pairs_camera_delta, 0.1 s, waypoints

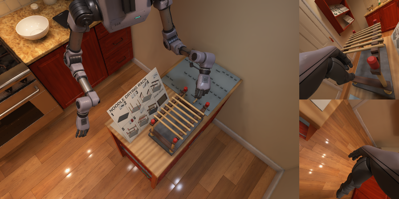R -449 174 1240, -60 29 75, 36 93 -7, 96, tips 15 -12 123, 26 105 124, 5 106 125, -16 106 122, -40 102 103. L 288 -30 1168, -10 67 74, 9 -73 67, 17, tips 15 -31 124, 22 -63 126, 5 -63 126, -11 -40 66, -27 -38 59. Base. Camera 1204, 0 -51 -86

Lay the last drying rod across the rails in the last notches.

R: position x=+0 y=+0 z=+0 rotation rx=+0.0 ry=-0.1 rz=+0.0 | L: position x=+45 y=-21 z=+69 rotation rx=+6.3 ry=-12.5 rz=-21.6 grip=-1 thumb thumb_x=+0 thumb_y=+0 thumb_z=+0 index index_x=+0 index_y=+0 index_z=+0 middle middle_x=+0 middle_y=+1 middle_z=+0 ring ring_x=+0 ring_y=+0 ring_z=+0 little little_x=+0 little_y=+0 little_z=-1 | base forward=+0 left=+0 turn_left=+0.0
